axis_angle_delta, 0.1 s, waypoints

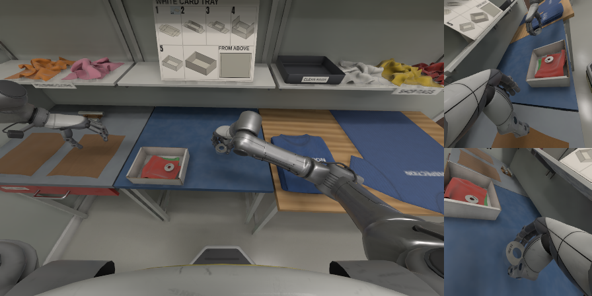R 577 4 96, 2 2 -100, 70 71 3, 50, tips 13 16 134, 26 82 136, 7 82 136, -11 75 131. L 545 542 171, 0 0 -100, -58 82 0, 75, tips 11 -6 134, 25 -96 135, 7 -97 135, -11 -97 132. Base. Head 0 50. Camera 132 2 630, 64 0 -77, 0 -100 0

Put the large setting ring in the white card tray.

right position: -1.3 4.8 1.2; rotation: 0.43 0.20 0.88 0.1; gripper: 3.5; thumb: 0.0 1.9 -0.3; index: -0.2 -1.1 -0.2; middle: 0.0 -0.7 -0.2; ring: 0.0 0.0 0.0
left position: 0.0 -0.1 0.1; rotation: -0.41 0.18 -0.89 0.3; gripper: 7.4; thumb: 0.0 0.0 0.0; index: 0.0 0.0 0.0; middle: 0.0 0.0 0.0; ring: 0.0 0.0 0.0
base: 0.0 -0.1 0.0
head: 1.0 -0.2
